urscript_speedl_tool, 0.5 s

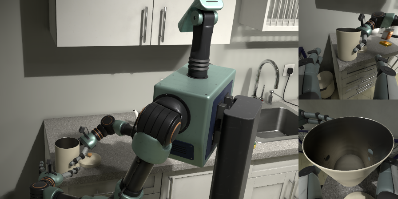R -302 879 1416, -73 47 -50, -57 0 82, 98, tips 0 -56 147, 12 57 149, -12 59 148. L -309 851 1281, 5 17 98, 100 0 -5, 126, tips 0 75 145, 12 -74 147, -12 -74 147. Camera 950, 3 38 93, 100 -7 0

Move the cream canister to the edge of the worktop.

speedl(in_tool([-0.003, -0.001, 0.003, 0.00, 0.00, 0.00]), a=5) # right
rq_move(44) # right
set_thumb([0.000, -0.071, 0.003]) # right
set_index([0.000, 0.057, -0.001]) # right
set_middle([0.000, 0.063, -0.001]) # right
speedl(in_tool([0.000, 0.000, 0.000, 0.00, 0.00, 0.00]), a=5) # left
rq_move(0) # left
set_thumb([0.000, 0.000, 0.000]) # left
set_index([0.000, 0.000, 0.000]) # left
set_middle([0.000, 0.000, 0.000]) # left
